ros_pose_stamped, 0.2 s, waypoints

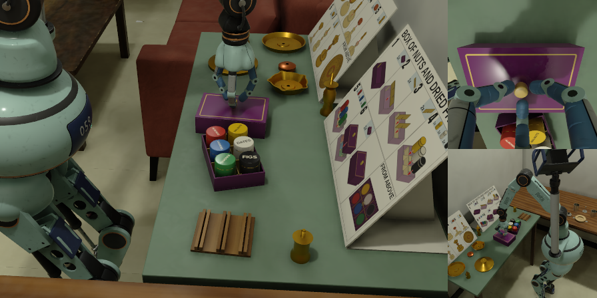R 412 106 852, 0 -1 -100, 82 -57 0, 24, tips 0 -20 145, 17 10 145, -17 10 145. Base. Camera 460 -941 1476, -6 80 -60, 100 7 0
pose: {position: {x: 0.4123, y: 0.1056, z: 0.8520}, orientation: {x: 0.885, y: 0.465, z: -0.002, w: 0.002}}
gripper: {position: 0.0237}
thumb: {thumb_x: 0.0000, thumb_y: -0.0203, thumb_z: 0.1452}
index: {index_x: 0.0168, index_y: 0.0099, index_z: 0.1450}
middle: {middle_x: -0.0171, middle_y: 0.0099, middle_z: 0.1451}
base: {forward: 0.0000, left: 0.0000, turn_left: 0.000}

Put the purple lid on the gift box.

pose: {position: {x: 0.4123, y: 0.1056, z: 0.8460}, orientation: {x: 0.885, y: 0.465, z: -0.001, w: 0.002}}
gripper: {position: 0.0005}
thumb: {thumb_x: 0.0000, thumb_y: -0.0153, thumb_z: 0.1432}
index: {index_x: 0.0098, index_y: 0.0059, index_z: 0.1420}
middle: {middle_x: -0.0101, middle_y: 0.0059, middle_z: 0.1421}
base: {forward: -0.0002, left: 0.0000, turn_left: 0.000}
